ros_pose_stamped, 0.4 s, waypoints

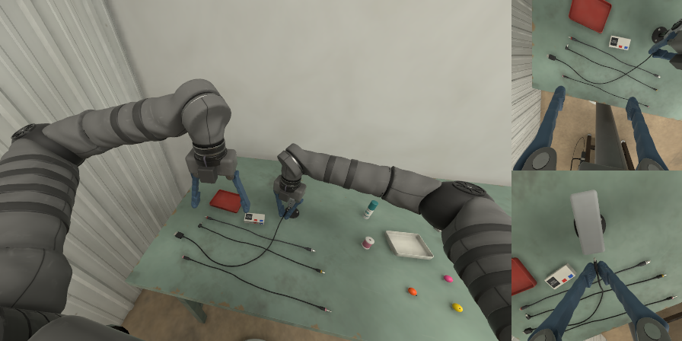R 526 7 81, 0 0 -100, -33 -94 0, 5. L 374 181 264, 0 0 -100, 13 -99 0, 124. Camera 103 20 618, 76 18 -62, 23 -97 0
right_pose: {position: {x: 0.5257, y: 0.0072, z: 0.0808}, orientation: {x: 0.986, y: -0.169, z: 0.000, w: 0.001}}
right_gripper: {position: 0.0050}
left_pose: {position: {x: 0.3739, y: 0.1815, z: 0.2637}, orientation: {x: 0.998, y: 0.063, z: 0.000, w: 0.000}}
left_gripper: {position: 0.1240}

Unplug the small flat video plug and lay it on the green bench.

right_pose: {position: {x: 0.5205, y: 0.0087, z: 0.0176}, orientation: {x: 0.986, y: -0.169, z: 0.002, w: 0.000}}
right_gripper: {position: 0.0002}
